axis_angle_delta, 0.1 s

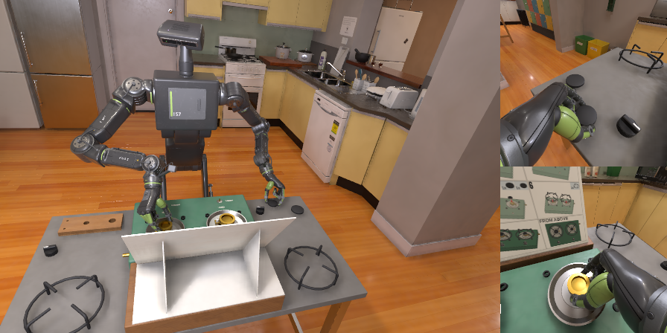R 553 -122 98, 32 41 -86, 78 -63 -1, 30, tips 17 11 125, 15 67 126, 7 45 63, -10 43 56, -22 42 51. L 372 374 14, 56 -31 -76, -49 -87 0, 27, tips 16 -17 124, 15 -74 125, 6 -45 62, -10 -42 56, -22 -41 51. Camera 1334 -94 799, -82 28 -50, 26 96 11

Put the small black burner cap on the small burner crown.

right position: 0.0 0.0 -0.1; rotation: -0.27 0.94 -0.19 0.1; gripper: 1.6; thumb: 0.0 -0.1 0.0; index: 0.0 -0.1 0.0; middle: 0.0 0.0 0.0; ring: 0.0 0.0 0.0; little: 0.0 0.0 0.0
left position: 0.0 0.0 -0.1; rotation: -0.07 0.99 0.13 0.1; gripper: 1.2; thumb: -0.1 -1.5 -0.3; index: 0.2 1.5 -0.3; middle: 0.0 0.0 0.0; ring: 0.0 0.0 0.0; little: 0.1 0.1 0.1
